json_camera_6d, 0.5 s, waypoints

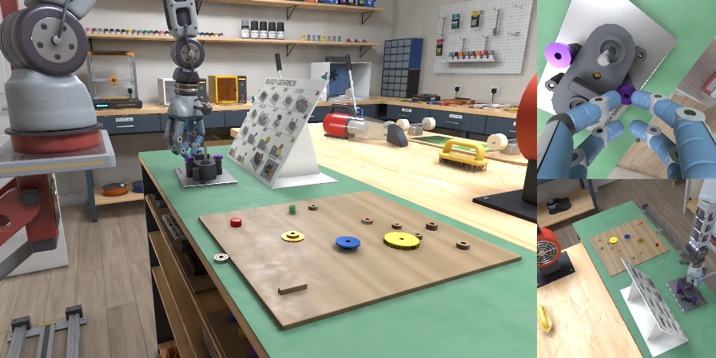R -227 -77 1053, -9 95 30, -58 19 -79, 10, tips 18 -13 146, 18 13 146, -18 11 146, -18 -11 146. Base. Camera 289, 0 -96 -27
{"arm": {"position": [-0.227, -0.077, 1.053], "rotation": [0.808, 0.243, -0.537, -0.582, 0.190, -0.791], "gripper": 0.010, "thumb": [0.018, -0.013, 0.146], "index": [0.018, 0.013, 0.146], "middle": [-0.018, 0.011, 0.146], "ring": [-0.018, -0.011, 0.146]}, "base": [0.000, 0.000, 0.000]}

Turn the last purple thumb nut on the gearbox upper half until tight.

{"arm": {"position": [-0.228, -0.072, 1.035], "rotation": [0.867, -0.047, 0.497, 0.495, 0.206, -0.844], "gripper": 0.014, "thumb": [0.019, -0.014, 0.146], "index": [0.018, 0.015, 0.146], "middle": [-0.018, 0.015, 0.146], "ring": [-0.018, -0.015, 0.146]}, "base": [0.000, 0.000, 0.000]}
